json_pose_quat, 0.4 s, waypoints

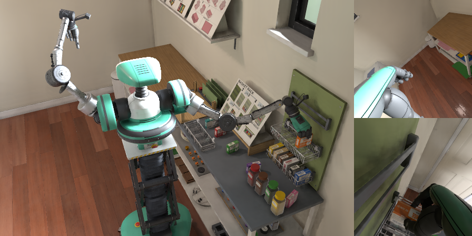R -374 -790 386, 2 -29 -96, -100 -8 1, 12, tips 16 28 125, 16 65 126, 7 45 63, -10 43 56, -22 42 51. L 393 267 793, 0 0 -100, -100 0 0, 96, tips 15 12 123, 21 -106 124, 4 -106 125, -13 -107 122, -28 -104 102. Base. Camera -1457 252 1543, 77 -23 -60, -32 -95 -4
{"right": {"position": [-0.374, -0.790, 0.386], "rotation": [0.103, 0.728, -0.669, 0.108], "gripper": 0.012, "thumb": [0.016, 0.028, 0.125], "index": [0.016, 0.065, 0.126], "middle": [0.007, 0.045, 0.063], "ring": [-0.010, 0.043, 0.056], "little": [-0.022, 0.042, 0.051]}, "left": {"position": [0.393, 0.267, 0.793], "rotation": [0.000, 0.708, -0.707, -0.001], "gripper": 0.096, "thumb": [0.015, 0.012, 0.123], "index": [0.021, -0.106, 0.124], "middle": [0.004, -0.106, 0.125], "ring": [-0.013, -0.107, 0.122], "little": [-0.028, -0.104, 0.102]}, "base": [0.000, 0.000, 0.000]}

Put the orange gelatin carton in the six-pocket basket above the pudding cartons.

{"right": {"position": [-0.374, -0.791, 0.344], "rotation": [0.099, 0.730, -0.668, 0.108], "gripper": 0.000, "thumb": [0.018, 0.045, 0.120], "index": [0.018, 0.047, 0.120], "ring": [-0.010, 0.043, 0.055], "little": [-0.021, 0.041, 0.051]}, "left": {"position": [0.393, 0.268, 0.793]}}
